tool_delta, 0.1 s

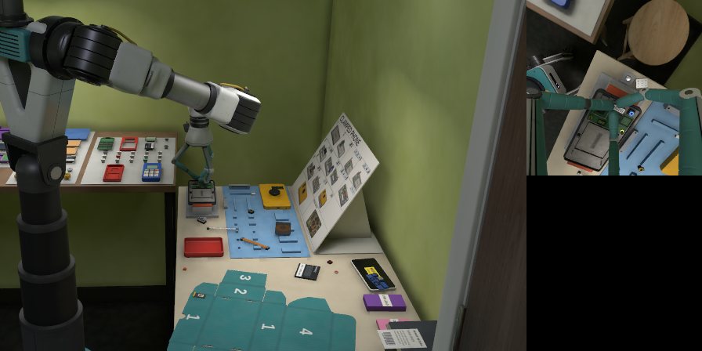R -166 850 1879, 0 100 0, 100 0 7, 6, tips 0 -7 166, 9 4 167, -10 5 167. Base. Camera 1677, 2 39 92, 100 -4 0

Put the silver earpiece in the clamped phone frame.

R500499500500500501494t500500500i495500498m505500498 B500500500
